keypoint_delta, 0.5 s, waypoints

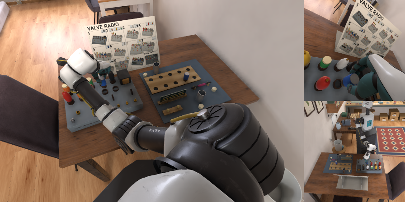R -239 543 529, 1 100 0, 11 0 99, 24, tips 15 27 124, 24 65 125, 7 66 125, -10 43 56, -22 41 51. Base. Head -49 53. Camera 698, 2 81 59, 100 -2 0

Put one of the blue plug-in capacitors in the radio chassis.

R494529499502499514498499486t501518494i498491497m500490496r500500500l500500500 B500500500 E500500
